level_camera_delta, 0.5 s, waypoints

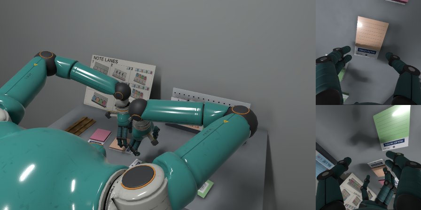R -53 599 641, 3 94 33, -76 24 -60, 81, tips 0 -50 146, 12 49 147, -12 49 147. L -143 636 723, 0 100 0, 18 0 98, 82, tips 0 50 146, 12 -49 147, -12 -48 147. Base. Camera 690, 0 54 84, 100 1 0

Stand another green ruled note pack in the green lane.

R469540450460481501501t500500500m500500500 L500506500499501500501t500500500i500500500m500500500 B500500500
